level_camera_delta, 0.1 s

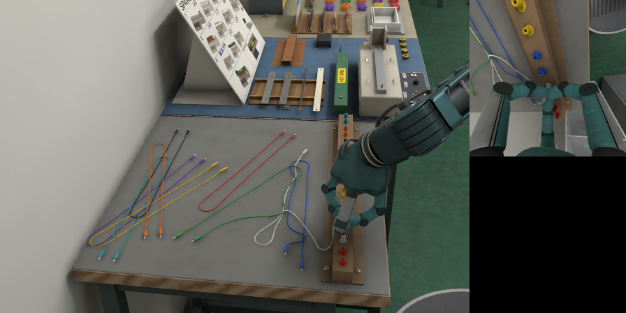R 151 638 757, -20 98 -2, 56 10 -82, 0, tips 0 -9 135, 5 3 135, -8 5 135. Base. Camera 677, -3 54 84, 100 6 0

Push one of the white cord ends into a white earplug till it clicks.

R500505501500500500503t500514489i484491484m520489482
